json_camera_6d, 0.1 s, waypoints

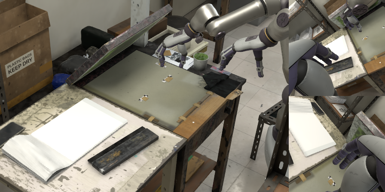R 110 -131 1936, -4 81 58, -98 -13 12, 58, tips 16 14 137, 26 89 138, 6 89 138, -15 90 134. L 334 -94 1637, -4 80 60, 89 30 -34, 106, tips 17 12 136, 28 -115 137, 5 -116 138, -18 -116 134. Camera 1321, 4 -80 -60
{"right": {"position": [0.110, -0.131, 1.936], "rotation": [-0.170, 0.568, -0.806, -0.985, -0.129, 0.116], "gripper": 0.058, "thumb": [0.016, 0.014, 0.137], "index": [0.026, 0.089, 0.138], "middle": [0.006, 0.089, 0.138], "ring": [-0.015, 0.090, 0.134]}, "left": {"position": [0.334, -0.094, 1.637], "rotation": [0.454, -0.521, 0.723, 0.890, 0.299, -0.343], "gripper": 0.106, "thumb": [0.017, 0.012, 0.136], "index": [0.028, -0.115, 0.137], "middle": [0.005, -0.116, 0.138], "ring": [-0.018, -0.116, 0.134]}}

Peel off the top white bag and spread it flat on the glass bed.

{"right": {"position": [0.087, -0.113, 1.944], "rotation": [-0.180, 0.565, -0.806, -0.983, -0.141, 0.120], "gripper": 0.059, "thumb": [0.017, 0.013, 0.137], "index": [0.026, 0.089, 0.138], "middle": [0.005, 0.089, 0.138], "ring": [-0.016, 0.090, 0.134]}, "left": {"position": [0.334, -0.094, 1.637], "rotation": [0.454, -0.521, 0.723, 0.890, 0.299, -0.344], "gripper": 0.106, "thumb": [0.017, 0.012, 0.136], "index": [0.028, -0.115, 0.137], "middle": [0.006, -0.116, 0.138], "ring": [-0.018, -0.116, 0.134]}}
